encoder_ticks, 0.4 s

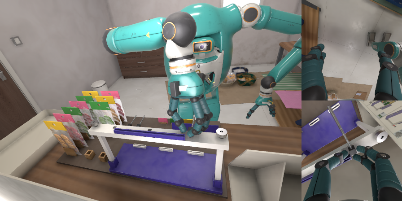R joints 96 50 -69 76 83 -85 -1, 613 -171 1018, 25 0 -97, 64 75 16, 15, tips 0 -18 145, 12 19 146, -12 10 145. L joints 26 75 -92 116 -161 42 -7, 117 364 589, 0 0 -100, -1 -100 0, 126, tips 0 75 145, 12 -74 147, -12 -74 147. Torso joints 474. Base. Camera 909 -218 1298, -85 -10 -52, -1 98 -18
3139,2613,1264,2913,2993,1076,2032,15,0,-18,145,12,19,146,-12,10,145,2340,2902,1005,3366,215,2524,1972,126,0,75,145,12,-74,147,-12,-74,147,474,0,0,2048

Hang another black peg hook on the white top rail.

3149,2617,1270,2914,3000,1063,2031,20,0,-19,145,12,18,147,-12,18,146,2340,2902,1005,3366,214,2524,1972,126,0,75,145,12,-74,147,-12,-74,147,474,0,0,2048
